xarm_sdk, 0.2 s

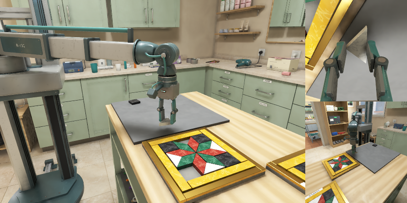R 549 583 66, 0 0 -100, -81 -59 0, 32. Base. Camera 1094 316 346, -88 34 -33, 37 93 -3
arm.set_servo_cartesian([549.0, 583.0, 66.2, -179.9, 0.3, -53.7])
arm.set_gripper_position(284)
base.move(0.0, 0.0, 0.0)

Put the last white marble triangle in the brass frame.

arm.set_servo_cartesian([580.4, 587.0, 66.2, -179.9, 0.2, -66.2])
arm.set_gripper_position(215)
base.move(0.2, 0.0, 0.0)
